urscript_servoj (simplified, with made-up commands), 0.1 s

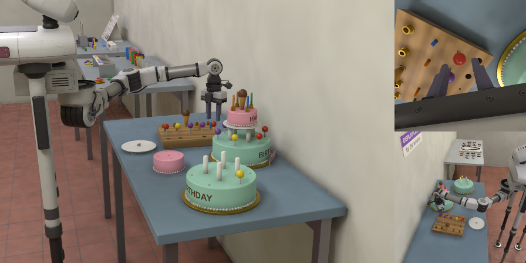R joints -55 97 85 69 84 98 132, 824 220 106, -1 -1 -100, 55 -83 0, 40. Torso joints 553. Base. Camera 147 -1759 709, 28 91 -30, 96 -29 0
servoj([-0.9644, 1.6957, 1.4858, 1.1973, 1.4742, 1.7055, 2.3103])
rq_move(161)
set_torso([0.553])
set_base([0.000, 0.000, 0.0000])

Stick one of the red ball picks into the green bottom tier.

servoj([-0.9669, 1.6587, 1.5138, 1.2026, 1.5053, 1.6605, 2.3140])
set_base([0.000, 0.000, -0.0001])
